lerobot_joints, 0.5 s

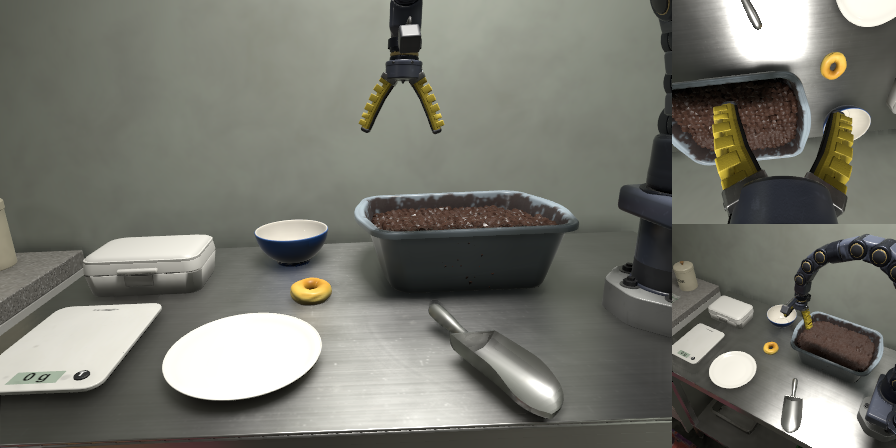R joints 9 7 1 24 1 20 91, 384 -54 284, 6 5 -100, 98 -20 4, 70. Camera 481 594 330, 0 -96 -28, -100 1 -4
{"j1.pos": 9.1, "j2.pos": 6.6, "j3.pos": 1.2, "j4.pos": 24.4, "j5.pos": 1.4, "j6.pos": 19.9, "j7.pos": 90.6, "grip.pos": 80}

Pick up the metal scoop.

{"j1.pos": -2.6, "j2.pos": 8.1, "j3.pos": -0.1, "j4.pos": 28.0, "j5.pos": 3.4, "j6.pos": 16.2, "j7.pos": 86.7, "grip.pos": 60}
